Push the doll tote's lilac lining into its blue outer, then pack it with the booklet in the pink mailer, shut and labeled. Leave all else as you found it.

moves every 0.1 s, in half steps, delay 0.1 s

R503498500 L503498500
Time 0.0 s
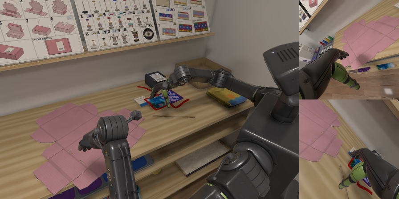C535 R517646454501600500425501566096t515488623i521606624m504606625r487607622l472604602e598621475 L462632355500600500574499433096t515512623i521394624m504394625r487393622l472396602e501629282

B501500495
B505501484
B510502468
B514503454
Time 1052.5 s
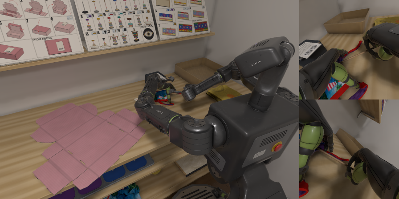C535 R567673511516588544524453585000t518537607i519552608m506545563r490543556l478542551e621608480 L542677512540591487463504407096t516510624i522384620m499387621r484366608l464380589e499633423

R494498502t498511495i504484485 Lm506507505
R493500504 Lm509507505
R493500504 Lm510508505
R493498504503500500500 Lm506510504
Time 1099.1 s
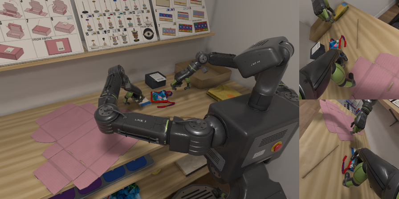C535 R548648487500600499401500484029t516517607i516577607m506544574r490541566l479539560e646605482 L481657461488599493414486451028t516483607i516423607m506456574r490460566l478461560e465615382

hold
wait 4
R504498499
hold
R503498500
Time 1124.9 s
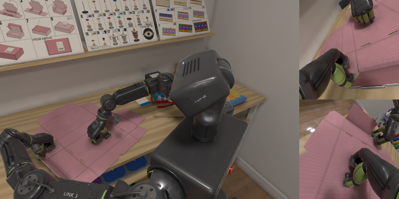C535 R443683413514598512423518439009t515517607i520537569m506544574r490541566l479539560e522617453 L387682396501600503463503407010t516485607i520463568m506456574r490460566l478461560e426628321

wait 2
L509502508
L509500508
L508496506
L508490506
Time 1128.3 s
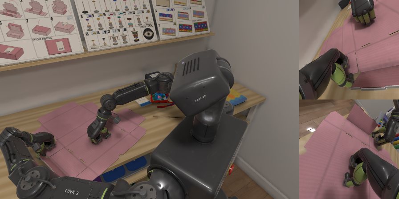C535 R443683414514598512423518439009t515516607i520537569m506544574r490541566l479539560e522616453 L387682397501600503462503407010t515485607i520463568m506456574r490460566l478461560e427628323

L514486514
L513474512
L516462516
L518456519
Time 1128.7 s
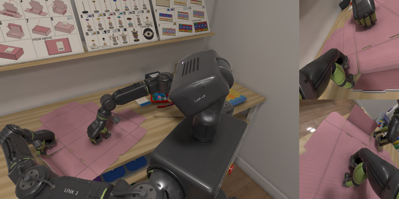C535 R443683414514598512423518439010t516516607i520537569m506544574r490541566l479539560e522616453 L388677399501600503462503408011t513485608i520463568m506456574r490460566l478461560e426626323

L520458520
L521462522
L520472520e500484503
L516484516e500488503
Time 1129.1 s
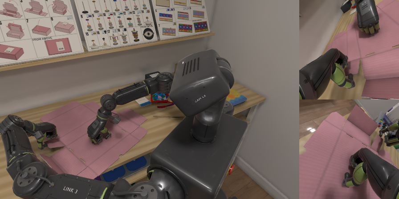C535 R443683414514598512423518439009t516516607i520537569m506544574r490541566l479539560e522616453 L390670402501600503462503408010t513485607i520463568m506456574r490460566l478461560e426623323

L512494511
hold
L508502506
hold
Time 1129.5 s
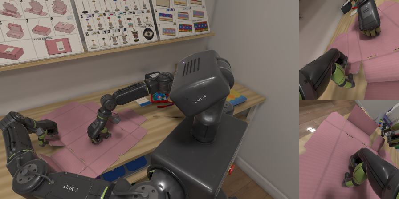C535 R443683414514598512423518439009t516516607i520537569m506544574r490541566l479539560e522616453 L391668403501600503462503408010t514484607i520463568m506456574r490460566l478461560e426622324

L508502506
L511498509502502499500
L514494517
L521490524503504497500
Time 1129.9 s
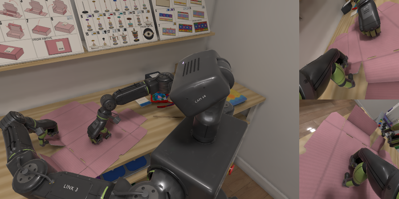C535 R443683414514598512423518439009t516516607i520537569m506544574r490541566l479539560e522616453 L391667404501600503461503408010t514484607i520463568m506456574r490460566l478461560e426621324

L526486533506506498500
L532490541507504496500
L536498543509502495500
L535502541509500495500
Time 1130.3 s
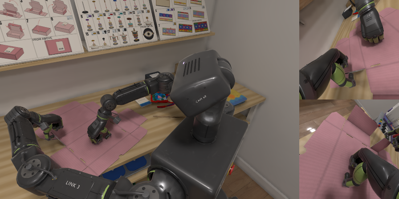C535 R443683414514598512423518439009t516517607i520537569m506544574r490541566l479539560e522616453 L398665412504600508459509409009t516483607i520463568m506456574r490460566l478461560e427622328

L533504540507500496500
L533516540506500498500
L535526539
L531532537
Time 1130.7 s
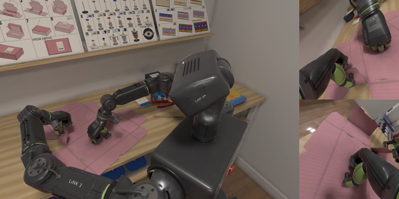C535 R443683414514598512423518439009t516517607i520537569m506544574r490541566l479539560e522616453 L404667420506599512459513410009t516483607i520463568m506456574r490460566l478461560e429624331

L527538532
L521538524e511510519
L514532517
L511520509
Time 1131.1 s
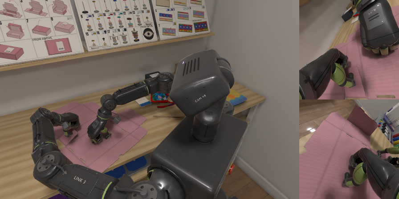C535 R443683414514598512423518439009t516517607i520537569m506544574r490541566l479539560e522616453 L409676426506599512459513410009t516483607i520463568m506456574r490460566l478461560e432627336

L505514503
L501506502
L500502500
hold
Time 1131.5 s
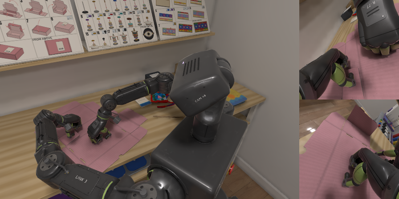C535 R443683414514598512423518439009t516516607i520537569m506544574r490541566l479539560e522616453 L410678427506599512459513410008t516483607i520463568m506456574r490460566l478461560e432629337

hold
L498488494
L493476488
L482462479
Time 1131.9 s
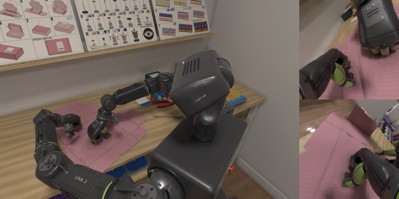C535 R443683414514598512423518439009t516517607i520537569m506544574r490541566l479539560e522616453 L410676427506599512459513410008t516483607i520463568m506456574r490460566l478461560e432628336

L476452468498500501500
L468450459494500502500
L463452453490500503500
L463456453488500505500
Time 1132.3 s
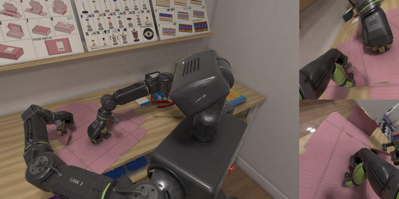C535 R443683414514598512423518439009t516516607i520537569m506544574r490541566l479539560e522616453 L404667419504599509459510409008t516483607i520463568m506456574r490460566l478461560e429624332

R504512499 L474458457487502506500
R504502499 L501464467487500506500
R504488502 L533470480488500505500
R508468506 L568486487488500505500e486484459
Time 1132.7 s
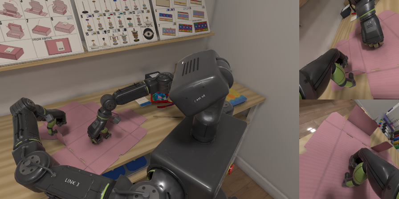C535 R444683414514598512423518439009t516517607i520537569m506544574r490541566l479539560e522616453 L400659411500600500459500409008t516483607i520463568m506456574r490460566l478461560e427618328

R513452515497498503500 L592498491491500505500
R525458536495498504500 L596508493493500504500
R535468560495498507500 L590518495491500502500
R543478576494496508500e565500534 L570538499490500503500
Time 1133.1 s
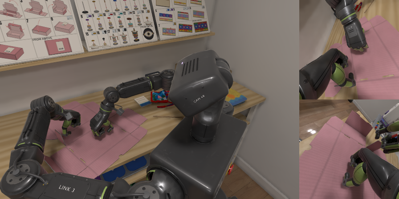C535 R448674422511599509423514438009t516517607i520537569m506544574r490541566l479539560e531614459 L421660408496600492459491409008t516483607i520463568m506456574r490460566l478461560e424616318

R550484584494496508500 L546558498490500503500
R551486588494496508500 L524572498491500502500
R551486585492496506500 L509578498493500504500
R551486585494496505500 L502566499
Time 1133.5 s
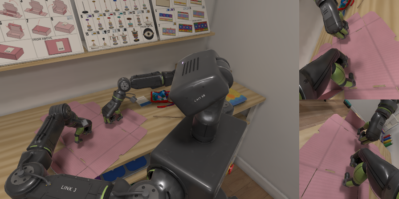C535 R457671438505600505424507435009t516517607i520537569m506544574r490541566l479539560e543615464 L427673408494599486459484410008t516483607i520463568m506456574r490460566l478461560e424620319

R551488585495494507500e557504512 L502548499498502501500
R554496583495494507500 L499532498
R556502579494494505500 L499522498
R558512572495494504500 L500516497e501504504
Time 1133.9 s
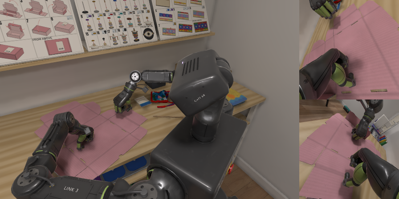C535 R470670459499600499427499431009t516517607i520537569m506544574r490541566l479539560e560618467 L427682408492599485459483410008t517483607i520463568m506456574r490460566l478461560e425625321

R553518563497494503500 L500520497e501504504
R538516549498496501500 L500522497499500498500
R524510532500496500500
R512504514
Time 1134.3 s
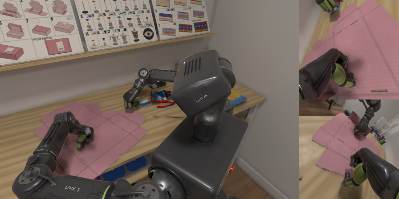C535 R479673469497600497430496429009t516517607i520537569m506544574r490541566l479539560e565620467 L427683408492598484459482410008t517483607i520463568m506456574r490460566l478461560e425625321

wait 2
R497498500
hold
R500504500
R502514499
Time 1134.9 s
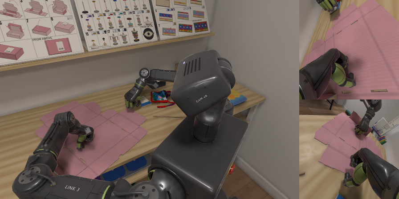C535 R480673470498600498430497428009t516517607i520537569m506544574r490541566l479539560e565620467 L427683408492598484459482410008t517483607i520463568m506456574r490460566l478461560e425624321

R502526496
R500536494500498500500
R498536494
R494526492
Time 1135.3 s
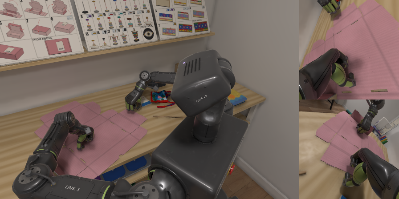C535 R481680469498600498431497428009t516517607i520537569m506544574r490541566l479539560e565624467 L427683408492598484459482410008t517483607i520463568m506456574r490460566l478461560e425624321

R491516489
R490506488e497494500
R493504488
R494504490
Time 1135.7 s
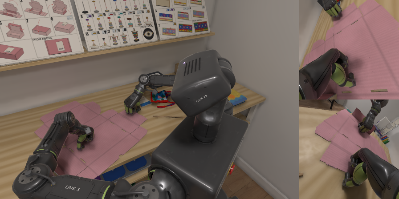C535 R479682468497600498431497428009t516517607i520537569m506544574r490541566l479539560e564624467 L427683408492598484459482410008t517483607i520463568m506456574r490460566l478461560e426624321

R492504491
hold
hold
hold
R495502491
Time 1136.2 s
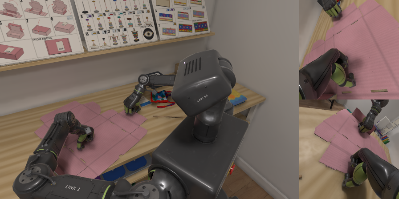C535 R479682467498600498431497428011t516515607i520537569m506544574r490541566l479539560e564623467 L427683408492598484459482411009t516483607i520463568m506456574r490460566l478461560e426624321

R495496491
R494492492
R494486492500500500500
R492482491502500499500
R493480488505500493500
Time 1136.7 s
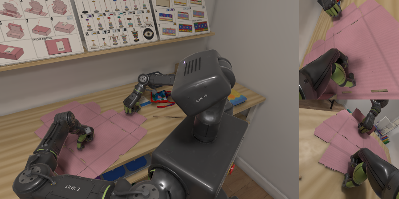C535 R479680467498600499431498428012t516514608i520537569m506544574r490541566l479539560e564622467 L427683408492598484459482410009t517484607i520463568m506456574r490460566l478461560e425624321

R491478486509500489500
R489480483516500484500
R487480482520500480500
R485480479523500475500
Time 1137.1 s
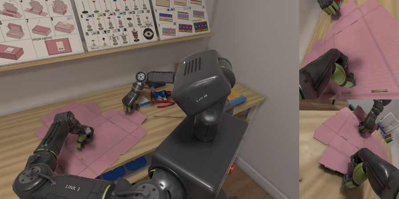C535 R478677466507599508431511429012t515513608i520537569m506544574r490541566l479539560e560618467 L427683408492598484459482410009t517484607i520463568m506456574r490460566l478461560e425624321

R482480476527500472500
R478480471525500474500
R474478467525500477500
R471480459522500479500e439464483
